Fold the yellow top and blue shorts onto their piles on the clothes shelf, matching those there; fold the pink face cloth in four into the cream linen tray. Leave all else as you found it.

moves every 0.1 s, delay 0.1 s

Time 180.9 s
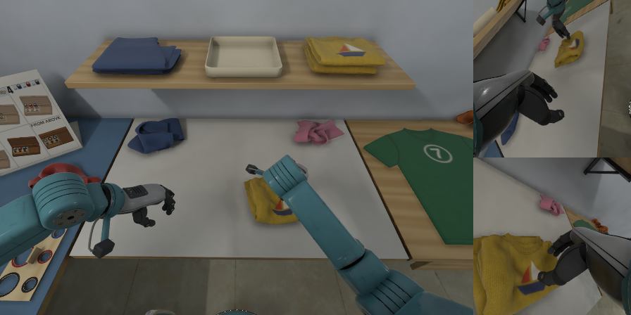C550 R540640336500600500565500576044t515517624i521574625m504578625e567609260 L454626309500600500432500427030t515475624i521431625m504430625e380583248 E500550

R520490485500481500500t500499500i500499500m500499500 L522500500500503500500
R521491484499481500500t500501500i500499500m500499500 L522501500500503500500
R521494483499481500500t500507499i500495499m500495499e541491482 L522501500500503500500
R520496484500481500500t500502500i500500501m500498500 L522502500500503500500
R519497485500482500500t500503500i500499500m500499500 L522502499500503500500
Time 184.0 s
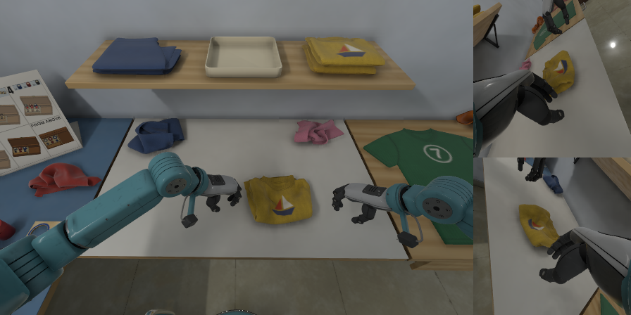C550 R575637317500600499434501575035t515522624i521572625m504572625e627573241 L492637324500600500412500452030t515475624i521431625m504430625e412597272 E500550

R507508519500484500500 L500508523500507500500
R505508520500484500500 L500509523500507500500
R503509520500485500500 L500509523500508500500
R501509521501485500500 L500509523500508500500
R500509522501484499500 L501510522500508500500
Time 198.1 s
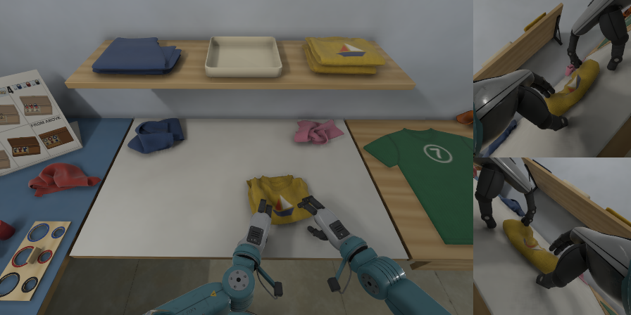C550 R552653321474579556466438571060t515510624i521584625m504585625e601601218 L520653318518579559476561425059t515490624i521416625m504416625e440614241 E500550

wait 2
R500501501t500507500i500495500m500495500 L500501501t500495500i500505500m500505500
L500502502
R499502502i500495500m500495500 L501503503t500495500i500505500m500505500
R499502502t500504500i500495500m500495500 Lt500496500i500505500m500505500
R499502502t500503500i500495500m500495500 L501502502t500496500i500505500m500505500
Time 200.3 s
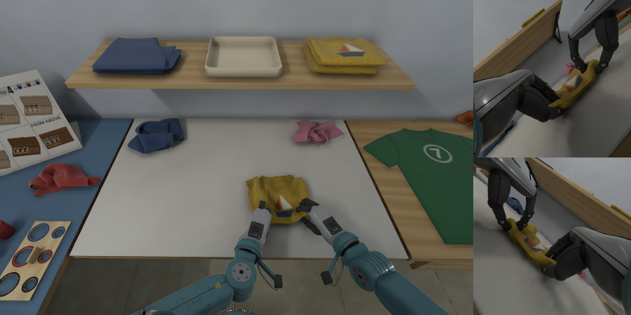C550 R550656325474579556466438571015t516530624i521560626m504560626e599603223 L521656323519579559477562425013t515469625i522443627m504440626e443614244 E500550

R499504503t500504500i500492499m500494499 L500504503t500498500i499510498m500507499
R499504503t500499500i500492499m500493499 L500504503i499506498m500508498
Rt500501500i500496499m500498499 Lt500493498i499508497m500505497
R500505501499500500500t500510498i499492497m500496498 L500505502t501484496i499511496m501506497
Rt501518495i499488495m500494497 Lt502477493i498515494m501508496
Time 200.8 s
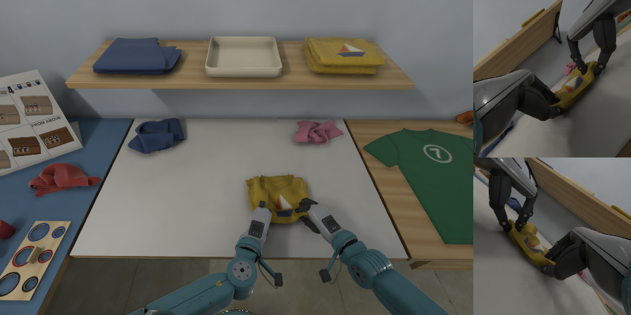C550 R550656326474578557467438571011t516530625i522555627m504557626e599604224 L521656324519579559477562425008t515468625i521449626m503443626e443614245 E500550

Rt502522493i498484493m501491496 Lt502476492i498515494m501509496
hold
Lt503476491i501516493
hold
Lm500509496
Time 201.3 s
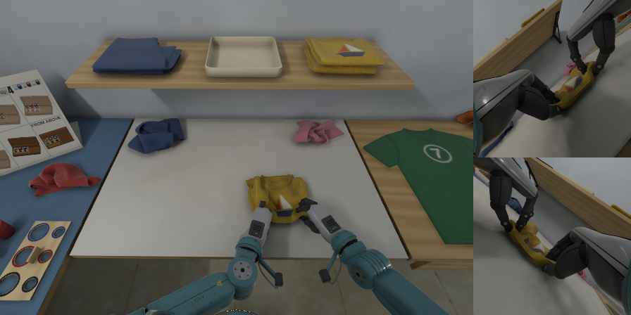C550 R550656326474578556467438571008t515533624i520554626m505557626e599604224 L521656324519579559477562425005t515467625i524450626m504444626e444614245 E500550

Li493513494
Li493512495
hold
Li495515494
hold
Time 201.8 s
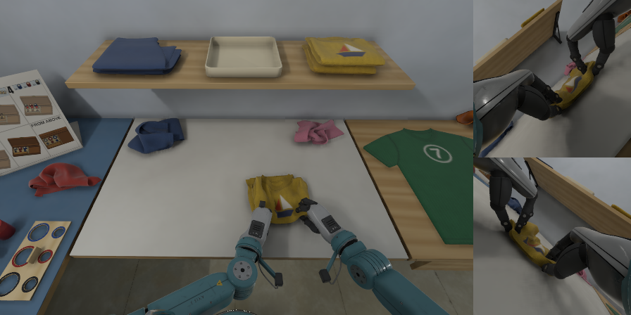C550 R550656326474578557467438571008t515533624i520554626m505557626e599604224 L521656324519578559477562425004t514466625i526452625m503443626e444614245 E500550

R501503500 L499503501
R501500501 L498500502m501510496
R501497501 L498497503
R501493502 L498493503
R501490503 L498489504500500501500e496499503
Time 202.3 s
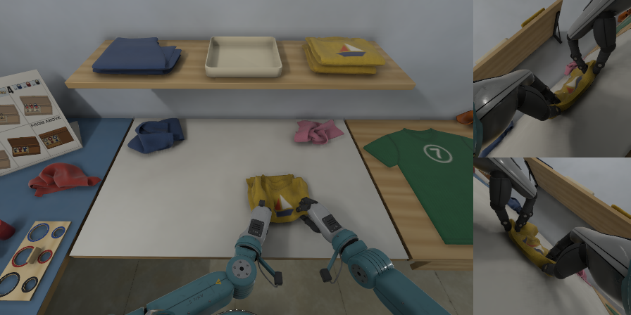C550 R550655326474579556467438571007t515533624i520554626m505556626e599604223 L521655324519579559477562425004t512466625i521451625m503444626e443614245 E500550

R501486504499500500500 L498485505e496499504
R501483505499501500500 L499482506500500501500e497499504
R501481506 L499482507499500501500e497499504
R500481506499502500500 L500481507e497499506
R500481506499502499500 L500481507499501500500
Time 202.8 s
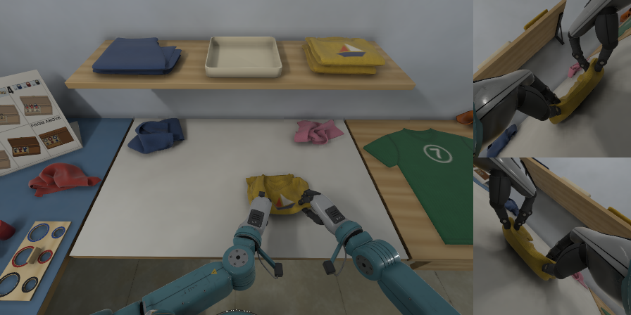C550 R550648328475579555467439572007t515533624i520554626m505556626e599604222 L520648327518579558476561424004t512466625i521451625m504444626e441613247 E500550

R500481506499502499500 L499481508499501500500
R500481507499502500500 L499481509499501500500
R500482508499502500500 L499482509499501501500
R500482509499502499500 L500482510499501501500
R500483509 L500483511499501500500
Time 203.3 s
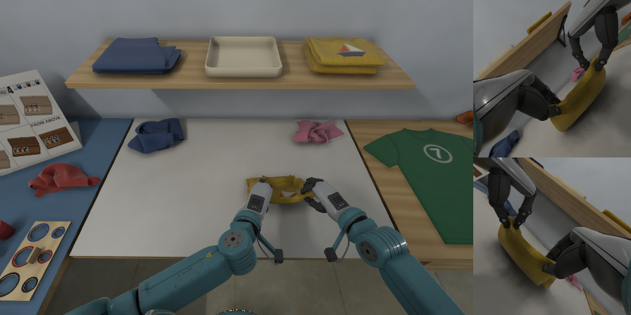C550 R550637332478581554469441575007t515533624i520554626m505556626e595606221 L520637332518581556474559424004t512466625i521451625m504444626e440612251 E500550

R500483510500502500500 L500484511499501500500
R500484511500502500500 L500484512499501500500
R500485511e490505509 L500485512499501500500
R500486511499501500500e491504510 L500486512
R500488510499502500500e493504510 L500488511
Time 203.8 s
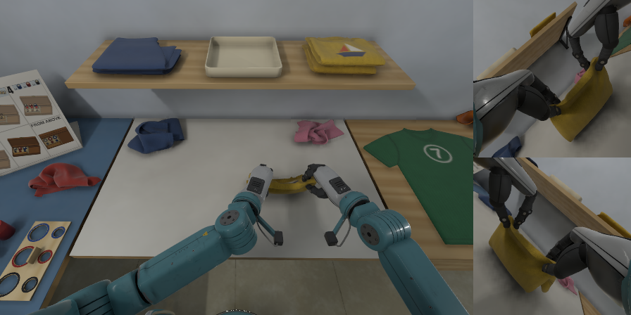C550 R550629338480582554471442576007t515533624i520554626m505556626e591608225 L520629338519582554472558423004t512466625i521451625m504444626e440611257 E500550

R500490509e496503509 L500490510499501501500
R500493507 L500493507
R500495505 L500495505
L500498502
R500499501
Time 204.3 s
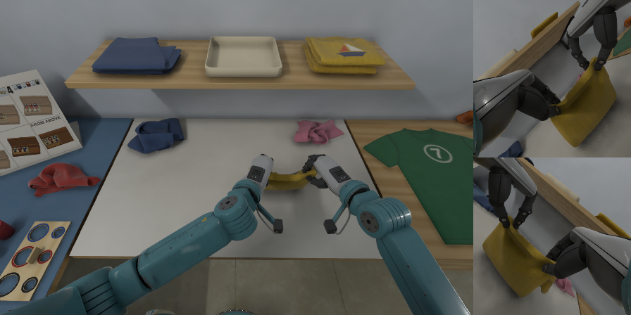C550 R550625341481582554472443577007t515533624i520554626m505556626e589609229 L520625341519582553471557423004t512466625i521451625m504444626e440609262 E500550

hold
hold
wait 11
L500499500
R500497500e500496500 L500496500e499495502
R500491500e502491500 L500491501e499490501
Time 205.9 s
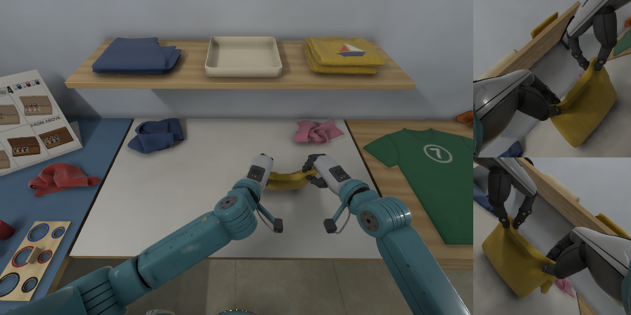C550 R550625342481582554472443577007t515533624i520554626m505556626e589609230 L520625342519582553471557423004t512466625i521451625m504444626e440609262 E500550

R500485500e503484501 L500486500e500484500
R500481499e504479501 L500481499e500480499
R500477500e504477501 L500476500e500477499
R500473500e504477502 L500472500e500477500
R500475500e503478501 L500475500e500477500
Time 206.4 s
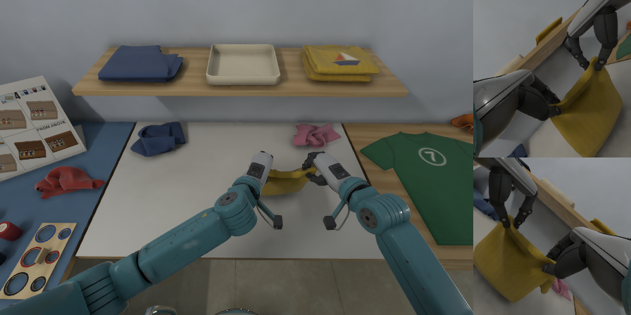C550 R550624343481582554472443577007t515533624i520554626m505556626e590608232 L520624343519582554471557423004t512466625i521451625m504444626e440607264 E500550

R500478500e502478500 L500478500e500478499
R500479500e502478500 L500480500e500478499
R500478500e502478501 L500479500e500478499
R500479500e501478500 L500479500e500478499
R500479500e501478500 L500479500e500478499
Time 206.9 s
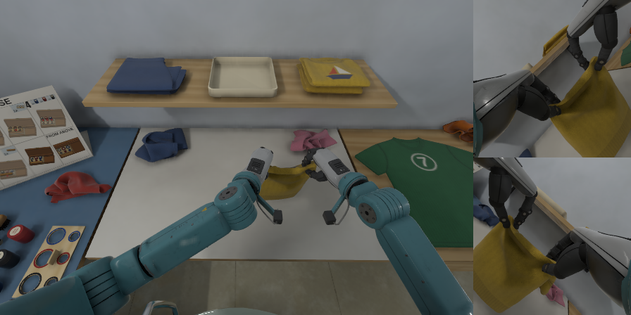C550 R550623345481582554472443577007t515533624i520554626m505556626e591607234 L520623346519582553471557423004t512466625i521451625m504444626e440606266 E500550

R500480500e502478500 L500480500e500478499
R500480500e502478500 L500479500e500478499
R500479500e502478500 L500479500e500478499
R500479500e501478500 L500480500e499478499
R500480500e501478500 L500480500e499478499
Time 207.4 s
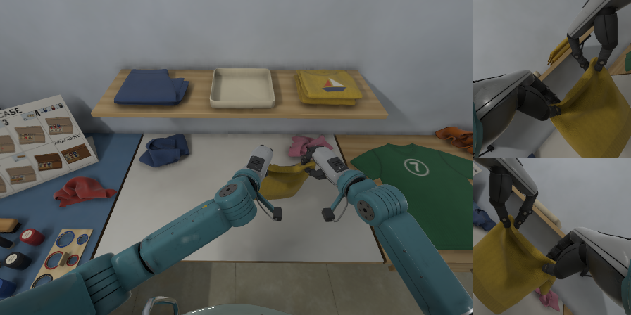C550 R550623347481582554472443577007t515533624i520554626m505556626e592607236 L520623347519582553471557423004t512466625i521451625m504444626e440606267 E500550

R500480500e501478500 L500479500e499478499
R500479500e502478500 L500478500e500478499
R500478500e502478500 L500479500e500478499
R500478500e502478500 L500479500e499478500
R500480500e501478500 L500480500e499478500
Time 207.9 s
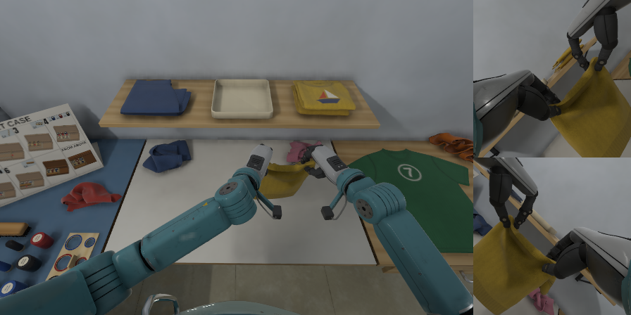C550 R550623348481582554472443577007t515533624i520554626m505556626e593607238 L520623348519582553471557423004t512466625i521451625m504444626e440606268 E500550

R500481500e501478500 L499480500e500479499
R500483500e502478500 L500483500e500479498
R500487499e502481500 L500488500e500482498
R500493500e501489500 L500493500e500490499
Re501496500 Le500497499
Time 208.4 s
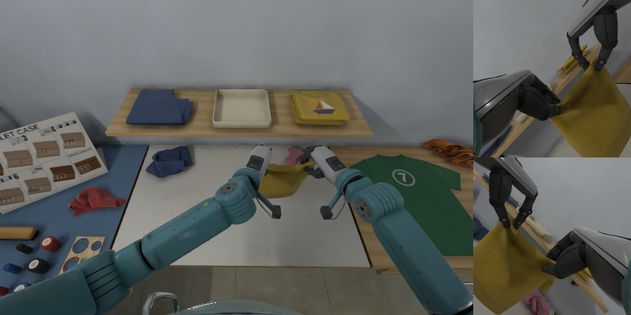C550 R550625349481582554472443577007t515533624i520554626m505556626e594607238 L520625349519582553471557423004t512466625i521451625m504444626e440606268 E500550

hold
L500499500
hold
hold
hold
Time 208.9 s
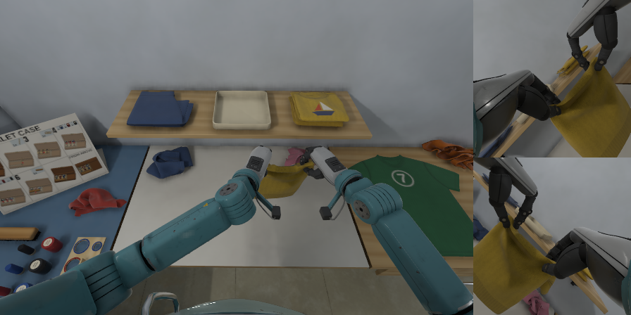C550 R550625349481582554472443577007t515533624i520554626m505556626e594607238 L520625349519582553471557423004t512466625i521451625m504444626e440606268 E500550

hold
hold
hold
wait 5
R500496500 L499496500
R499492500 L498492500
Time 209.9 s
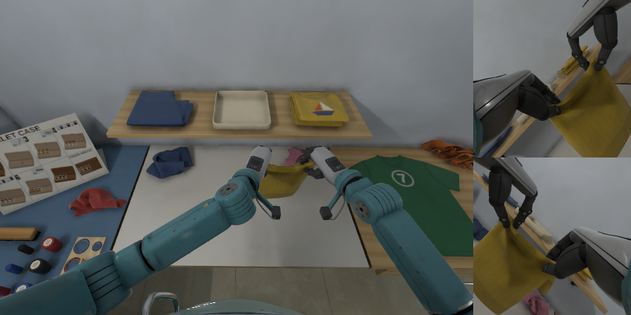C550 R550625349481582554472443577007t515533624i520554626m505556626e594607238 L520625349519582553471557423004t512466625i521451625m504444626e440606268 E500550

R497487500 L497488500501500499500
R496484500501500500500 L496485500
R495481501 L495481501501500500500
R494478501501500500500 L494478501501500500500
R493475502501500500500 L494475501501500499500e492495509
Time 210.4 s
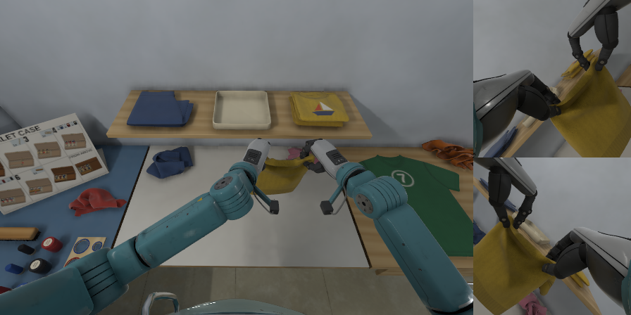C550 R548617349481582554472442577007t515533624i520554626m505556626e593607240 L518617349520581555472558424004t512466625i521451625m504444626e439606269 E500550

R492473502501500501500 L492473502502500499500
R491471503502500501500 L491472503
R490472503 L490472502501500500500
R490472503502500500500 L490472502501500499500
R489473502 L489473503502500499500
